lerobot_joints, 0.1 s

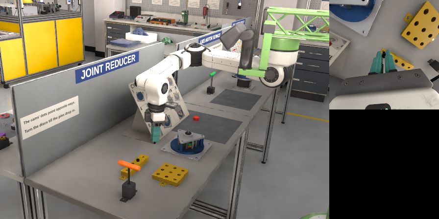R joints 19 94 -103 92 -87 77 -141, 765 230 952, 1 0 -100, -55 83 0, 12. Torso joints 432. Base. Camera 363 1418 1570, 27 -89 -36, -95 -31 4
{"j1.pos": 18.8, "j2.pos": 93.8, "j3.pos": -102.9, "j4.pos": 92.2, "j5.pos": -87.2, "j6.pos": 76.7, "j7.pos": -140.9, "grip.pos": 13, "t1.pos": 431.6, "forward.pos": 0.0, "left.pos": 0.0, "turn_left.pos": 0.0}

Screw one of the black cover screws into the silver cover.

{"j1.pos": 25.7, "j2.pos": 95.6, "j3.pos": -102.5, "j4.pos": 103.2, "j5.pos": -87.4, "j6.pos": 76.5, "j7.pos": -142.6, "grip.pos": 0, "t1.pos": 431.6, "forward.pos": 0.1, "left.pos": 0.0, "turn_left.pos": 0.0}
